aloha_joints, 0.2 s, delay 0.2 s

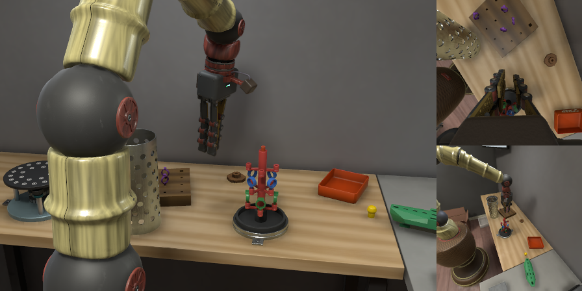R joints 27 6 20 91 8 61 -79, 544 -226 168, 9 9 -99, 75 -67 0, 18. Torso joints 124. Base. Camera -527 -82 606, 91 -14 -38, -15 -99 0
[0.477, 0.111, 0.350, 1.588, 0.141, 1.059, -1.388, 0.13, 0.124, 0.000, 0.000, 0.000]

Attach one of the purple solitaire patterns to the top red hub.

[0.388, 0.210, 0.373, 1.518, 0.274, 1.003, -1.504, 0.13, 0.124, 0.000, 0.000, 0.000]
